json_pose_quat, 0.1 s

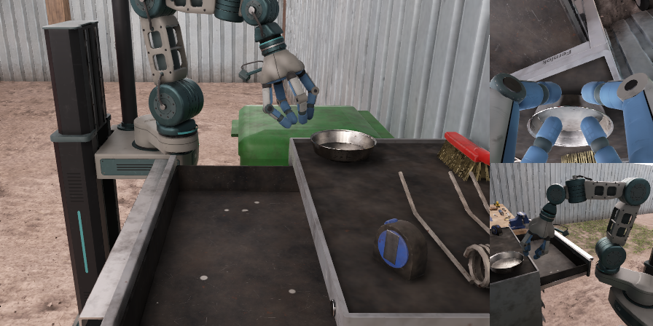R 448 -294 1039, 35 -18 -92, 90 35 27, 37, tips 0 -28 157, 28 0 157, 0 28 157, -28 0 157. Camera 316 -1369 1339, 1 93 -36, 100 -1 1
{"arm": {"position": [0.448, -0.294, 1.039], "rotation": [0.197, 0.570, 0.797, 0.029], "gripper": 0.037, "thumb": [0.000, -0.028, 0.157], "index": [0.028, 0.000, 0.157], "middle": [0.000, 0.028, 0.157], "ring": [-0.028, 0.000, 0.157]}}

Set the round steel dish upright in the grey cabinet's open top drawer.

{"arm": {"position": [0.448, -0.296, 1.038], "rotation": [0.198, 0.577, 0.792, 0.030], "thumb": [0.000, -0.028, 0.158], "index": [0.028, 0.000, 0.158], "middle": [0.000, 0.028, 0.158], "ring": [-0.028, 0.000, 0.158]}}
